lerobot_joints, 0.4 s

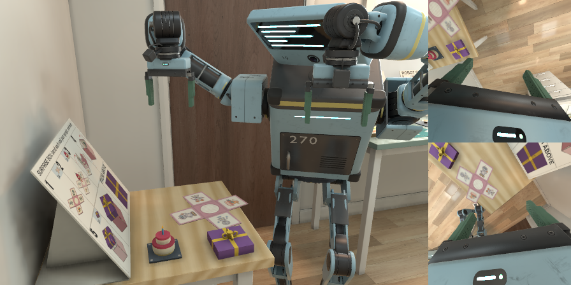R joints 33 120 27 104 126 -103 26, 394 -427 312, 0 0 -100, 0 -100 0, 110. L joints 157 9 -90 75 120 -103 69, 498 10 306, 0 0 -100, 0 100 0, 110. Torso joints 280. Base. Camera 1289 -68 492, -92 -24 -30, -25 97 -1
{"right_j1.pos": 32.7, "right_j2.pos": 120.1, "right_j3.pos": 26.8, "right_j4.pos": 103.7, "right_j5.pos": 125.9, "right_j6.pos": -103.1, "right_j7.pos": 25.8, "right_grip.pos": 100, "left_j1.pos": 157.0, "left_j2.pos": 9.4, "left_j3.pos": -90.2, "left_j4.pos": 74.9, "left_j5.pos": 119.8, "left_j6.pos": -102.5, "left_j7.pos": 68.9, "left_grip.pos": 100, "t1.pos": 280.4, "forward.pos": 0.0, "left.pos": 0.0, "turn_left.pos": 0.0}

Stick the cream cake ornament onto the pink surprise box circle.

{"right_j1.pos": 32.5, "right_j2.pos": 120.2, "right_j3.pos": 26.8, "right_j4.pos": 103.6, "right_j5.pos": 125.9, "right_j6.pos": -103.0, "right_j7.pos": 25.8, "right_grip.pos": 100, "left_j1.pos": 156.9, "left_j2.pos": 9.4, "left_j3.pos": -90.2, "left_j4.pos": 74.8, "left_j5.pos": 119.7, "left_j6.pos": -102.6, "left_j7.pos": 68.7, "left_grip.pos": 100, "t1.pos": 280.3, "forward.pos": -14.1, "left.pos": -23.4, "turn_left.pos": 2.9}
